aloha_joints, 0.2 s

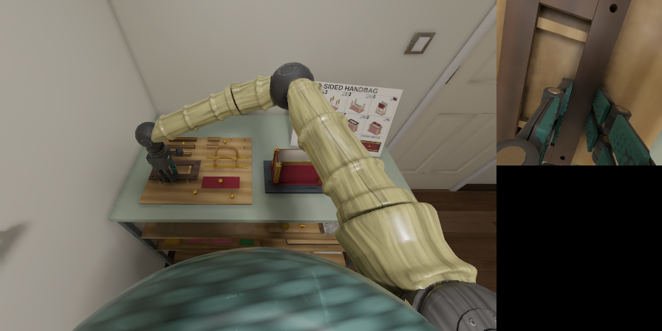R joints 93 2 67 86 95 67 2, 685 225 31, 0 0 -100, -99 17 0, 27. Torso joints 704. Base. Head -10 51. Camera 125 -13 727, 62 -11 -78, -17 -99 0
[1.624, 0.042, 1.167, 1.509, 1.654, 1.176, 0.043, 0.24, 0.704, 0.000, 0.000, 0.000, -0.173, 0.889]

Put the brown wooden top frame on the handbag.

[1.630, 0.044, 1.171, 1.514, 1.658, 1.180, 0.043, 0.00, 0.704, 0.000, 0.000, 0.000, -0.173, 0.889]
